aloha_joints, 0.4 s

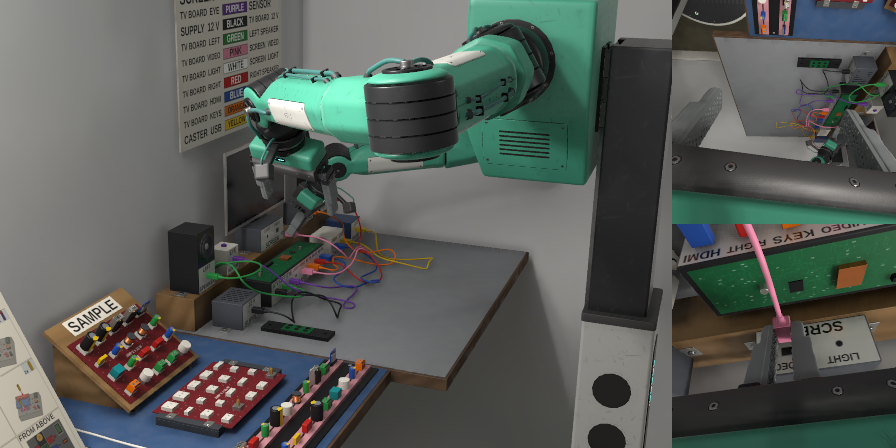R joints 28 41 -41 84 33 -56 31, 678 -360 112, 52 0 -85, 1 100 0, 14. L joints 59 91 -66 134 108 -63 -60, 377 306 389, 3 -51 -86, 99 -10 10, 110. Torso joints 849. Base. Camera -226 1705 803, 34 -89 -29, -93 -36 1
[1.022, 1.584, -1.151, 2.339, 1.881, -1.095, -1.052, 1.00, 0.488, 0.720, -0.720, 1.471, 0.570, -0.983, 0.546, 0.12, 0.849, 0.000, 0.000, 0.000]

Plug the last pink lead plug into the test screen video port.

[1.022, 1.584, -1.151, 2.340, 1.881, -1.094, -1.052, 1.00, 0.514, 0.709, -0.723, 1.442, 0.587, -0.996, 0.524, 0.06, 0.849, 0.000, 0.000, 0.000]
